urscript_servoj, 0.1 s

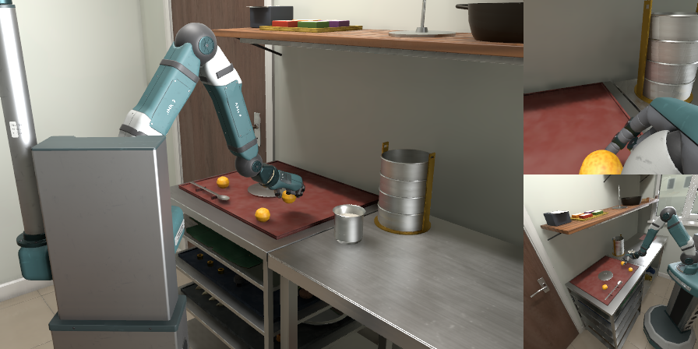R joints 49 29 133 -34 55, 433 -373 74, 65 0 -76, 1 -100 0, 25, tips 15 18 124, 15 74 125, 6 44 64. Torso joints 686. Base. Camera -1042 -351 636, 95 4 -32, 4 -100 -2
servoj([0.8555, 0.5087, 2.3127, -0.5997, 0.9523])
rq_move(188)
set_thumb([0.015, 0.018, 0.124])
set_index([0.015, 0.074, 0.125])
set_middle([0.006, 0.044, 0.064])
set_torso([0.686])
set_base([0.000, 0.000, 0.0000])

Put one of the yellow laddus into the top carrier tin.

servoj([0.9118, 0.4542, 2.2334, -0.4659, 0.9551])
rq_move(228)
set_thumb([0.015, 0.029, 0.122])
set_index([0.016, 0.064, 0.123])
set_middle([0.006, 0.045, 0.062])
